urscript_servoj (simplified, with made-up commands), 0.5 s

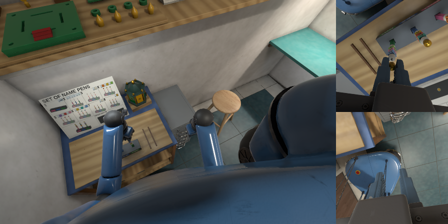R joints 9 -21 134 1 -108 -9, 312 -250 198, 10 0 -100, 0 -100 0, 28. L joints -21 2 111 0 -113 165, 415 87 189, -1 0 -100, 58 81 0, 12. Torso joints 768. Base. Camera 93 -24 927, 47 -18 -87, -35 -94 0
right: servoj([0.1616, -0.3625, 2.3389, 0.0168, -1.8792, -0.1534])
right: rq_move(180)
left: servoj([-0.3636, 0.0430, 1.9331, 0.0033, -1.9802, 2.8843])
left: rq_move(223)
set_torso([0.768])
set_base([0.000, 0.000, 0.0000])

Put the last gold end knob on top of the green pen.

left: servoj([-0.3633, 0.0353, 1.9023, 0.0037, -1.9421, 2.8837])
left: rq_move(230)
set_base([0.000, 0.000, 0.0004])
